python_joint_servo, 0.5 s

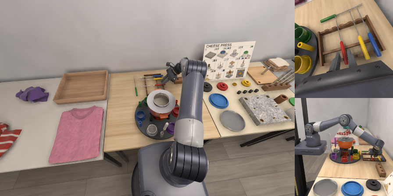R joints 19 80 37 38 81 59, 669 -63 51, 0 64 -77, 100 -1 0, 24. Torso joints 549. Base. Head -7 54. Camera 14 144 765, 58 -7 -81, -12 -99 0
arm.servo_j([0.328, 1.390, 0.640, 0.667, 1.412, 1.036])
arm.gripper.move(0.024)
torso.move(0.549)
base.move(0.000, 0.000, 0.000)
head.move(-0.120, 0.950)

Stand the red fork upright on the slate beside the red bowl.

arm.servo_j([0.296, 1.421, 0.668, 0.689, 1.354, 1.014])
